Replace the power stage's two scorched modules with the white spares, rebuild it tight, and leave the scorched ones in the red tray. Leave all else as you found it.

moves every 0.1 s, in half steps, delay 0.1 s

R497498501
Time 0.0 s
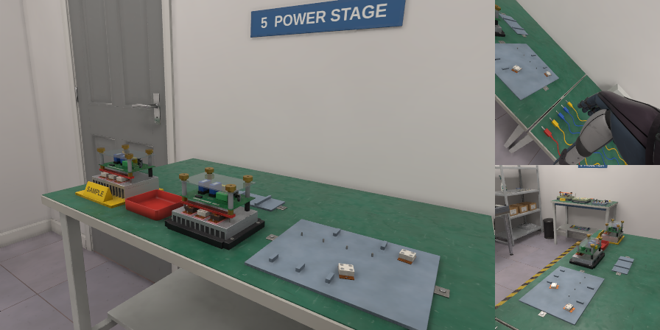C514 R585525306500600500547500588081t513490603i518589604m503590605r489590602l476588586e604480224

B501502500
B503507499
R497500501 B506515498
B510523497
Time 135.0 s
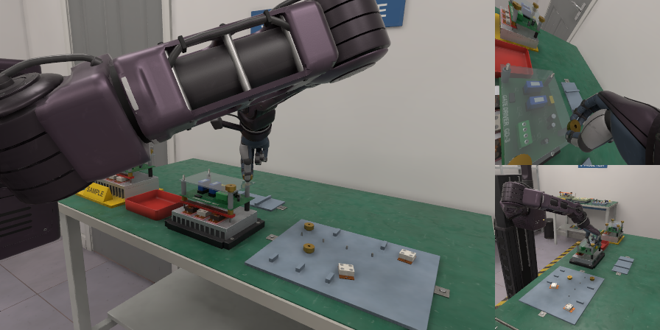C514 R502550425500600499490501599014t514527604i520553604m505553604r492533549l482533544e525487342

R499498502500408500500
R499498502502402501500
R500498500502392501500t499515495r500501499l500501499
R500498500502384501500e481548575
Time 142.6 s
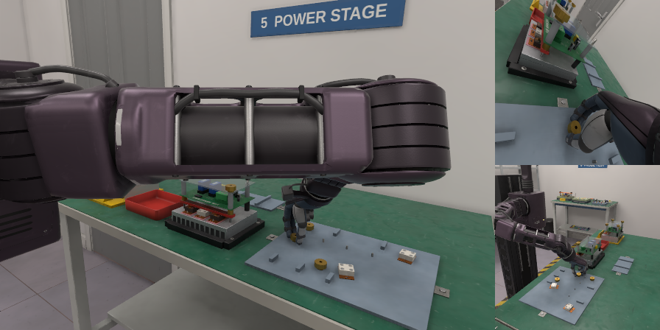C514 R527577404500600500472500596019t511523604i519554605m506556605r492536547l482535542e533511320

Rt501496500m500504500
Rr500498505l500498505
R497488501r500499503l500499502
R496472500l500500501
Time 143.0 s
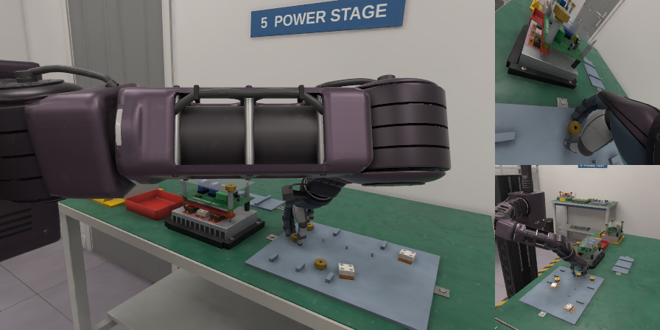C514 R527577404500600500472500596029t512519604i520560606m506561605r492534551l482533547e533511320

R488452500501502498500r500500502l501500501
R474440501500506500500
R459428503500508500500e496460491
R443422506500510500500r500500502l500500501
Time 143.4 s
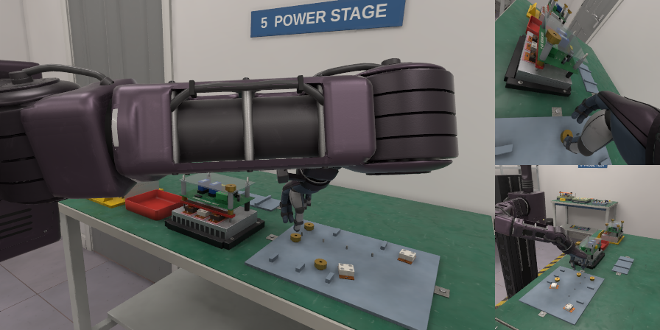C514 R525567404500600500474500597030t512518604i520560606m506561605r492534553l482533548e533507318

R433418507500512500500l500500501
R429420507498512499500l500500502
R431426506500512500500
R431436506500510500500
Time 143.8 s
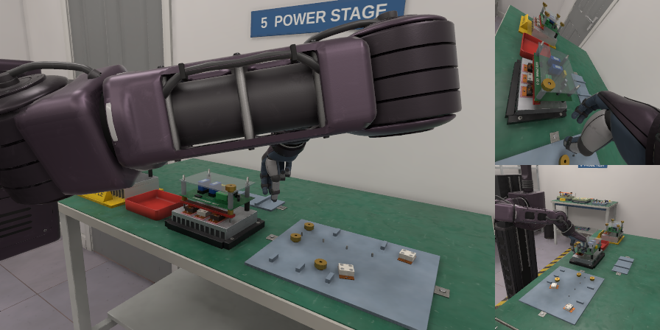C514 R514554405500600500481500598030t512518604i520560606m506561605r492534555l482533549e531499318

R431454506499510502500e491462520
R435474508499508502500e490466524
R443490506500506500500
R451498504500504500500
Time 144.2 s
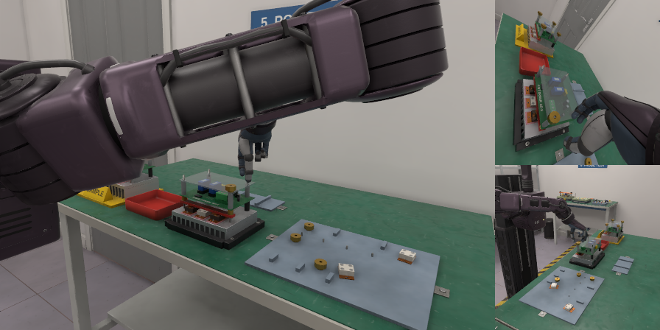C514 R500544407500600500488500599030t512518604i520560606m506561605r492534555l482533550e530491322

R466502503
hold
R495500501
hold
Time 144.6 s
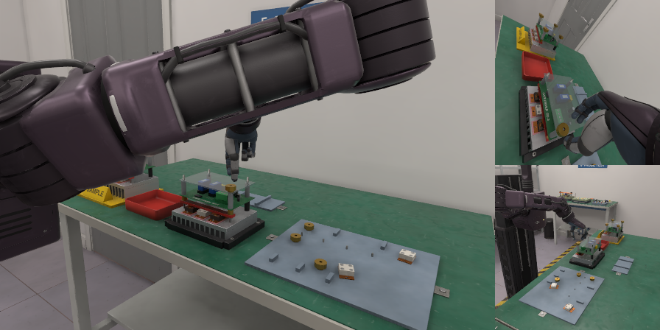C514 R494544407500600500489500599030t512518604i520560606m506561605r492534555l482533550e529489326

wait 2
R495514501
R491528499
R491534499
R493530500
